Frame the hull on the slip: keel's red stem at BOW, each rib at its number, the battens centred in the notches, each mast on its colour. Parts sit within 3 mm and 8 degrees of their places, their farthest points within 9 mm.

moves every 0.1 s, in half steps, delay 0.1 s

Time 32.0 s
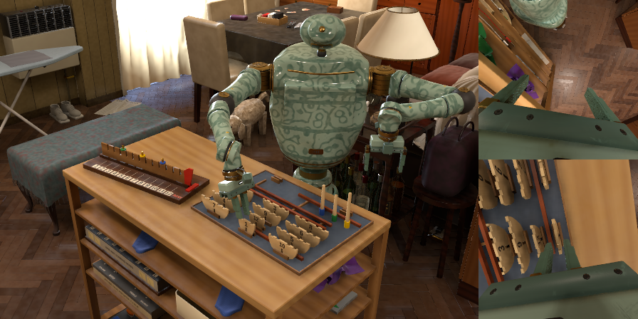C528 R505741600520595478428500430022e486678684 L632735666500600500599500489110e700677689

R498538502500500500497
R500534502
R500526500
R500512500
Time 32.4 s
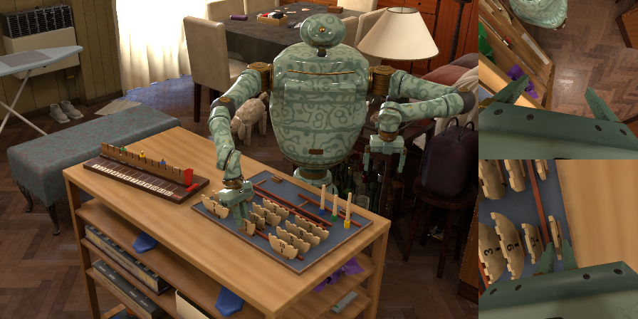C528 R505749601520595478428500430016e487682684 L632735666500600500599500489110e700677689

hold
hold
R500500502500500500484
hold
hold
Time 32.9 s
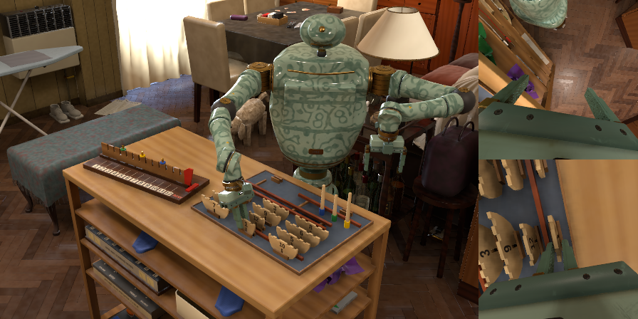C528 R505750600520595478428500430015e487683683 L632735666500600500599500489110e700677689

hold
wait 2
R498482500
R498462502
R493438507500502500500
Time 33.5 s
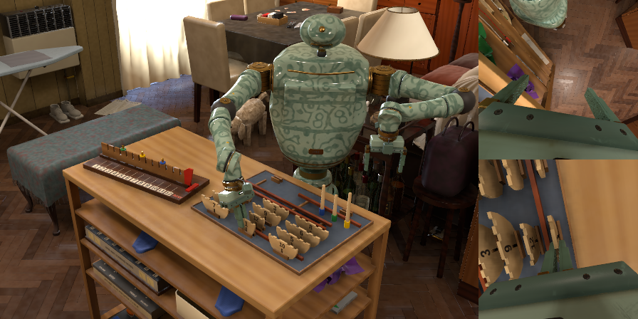C528 R505748600520595478428500430006e487682684 L632736666500600500599500489110e700677689

R485424515500506500500
R464428534500510500500
R445440551500516500500
R433462564500520500500
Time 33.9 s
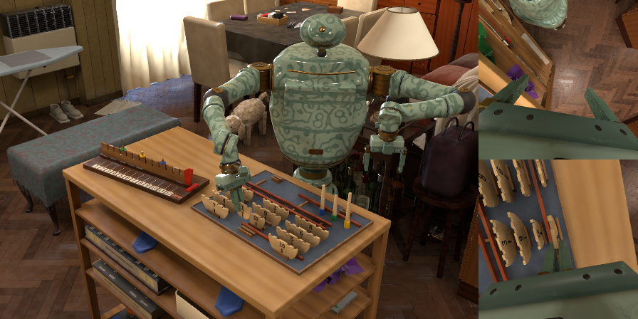C528 R500734604519595477425499434006e478673688 L632736666500600500599500489110e700677689

R426480569502520500500
R422488572502522500500
R422490572502522500500
R422492572502522500500
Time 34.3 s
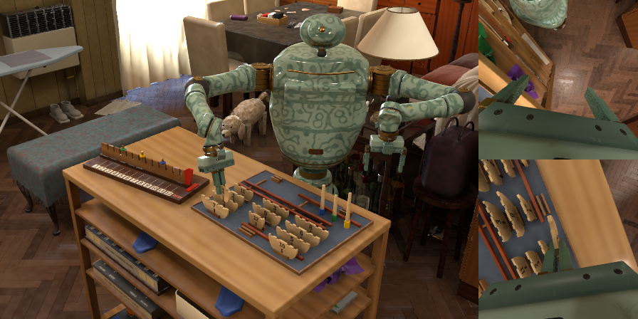C528 R485728619515595474415499447006e461669704 L632736666500600500599500489110e700677689

R422492572500522500500
R422490572500524500500
R423490574502524500500
R423490574502522500500
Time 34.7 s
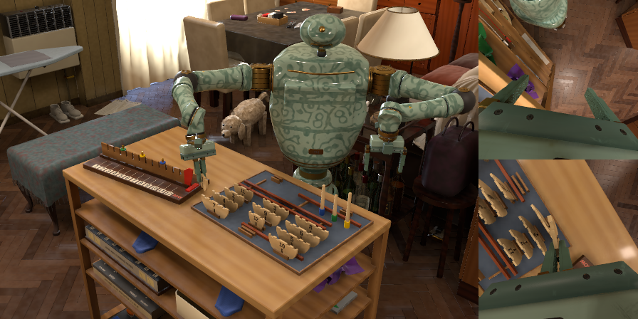C528 R468726635511595472407499462006e450669722 L632735666500600500599500489110e700677689

R422490572500522500500
R422490570500522500500
R422490572502522500500
R422490572502522500500
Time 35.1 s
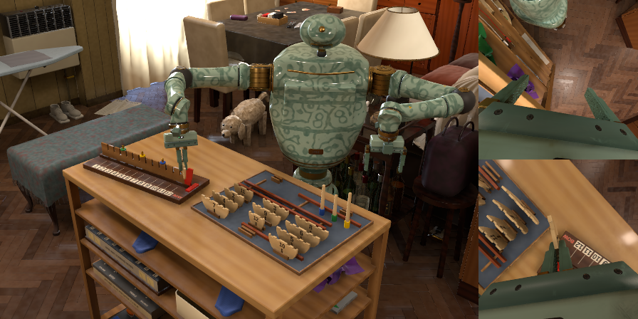C528 R451724651506595470402499479006e444671740 L632735666500600500599500489110e700677689

R424490572500522500500
R422490572500522502500
R422490572502524502500
R422490572502524500500
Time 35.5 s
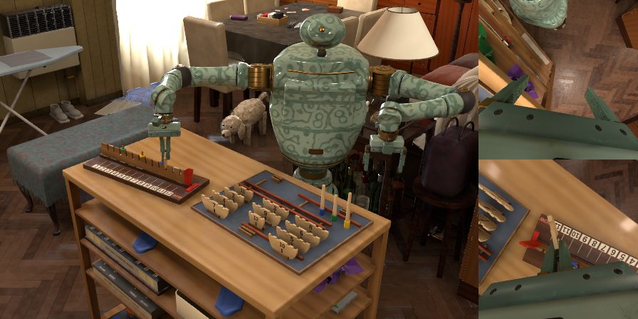C528 R434722667501595470400500495006e443675755 L632735667500600500599500489110e700677689

R422488572500522500500e507518548
R422490572500522500500e508522543
R424490572500522500500
R422490572502522502500
